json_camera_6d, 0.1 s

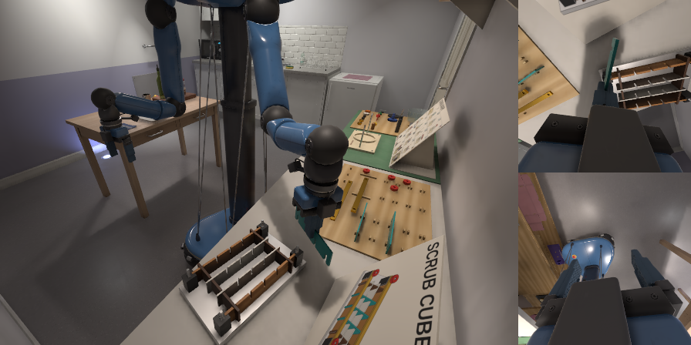R -543 -67 947, -1 85 52, -90 -24 37, 94. L 126 138 568, -1 85 53, -95 16 -28, 3. Base. Camera 1400, 1 -85 -53
{"right": {"position": [-0.543, -0.067, 0.947], "rotation": [-0.437, 0.467, -0.769, -0.899, -0.239, 0.366], "gripper": 0.094}, "left": {"position": [0.126, 0.138, 0.568], "rotation": [0.323, 0.500, -0.804, -0.946, 0.164, -0.278], "gripper": 0.003}, "base": [0.000, 0.000, 0.000]}

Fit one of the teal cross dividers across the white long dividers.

{"right": {"position": [-0.543, -0.067, 0.947], "rotation": [-0.437, 0.467, -0.769, -0.899, -0.239, 0.366], "gripper": 0.094}, "left": {"position": [0.077, 0.155, 0.565], "rotation": [0.431, 0.478, -0.765, -0.902, 0.214, -0.375], "gripper": 0.000}, "base": [0.000, 0.000, 0.000]}
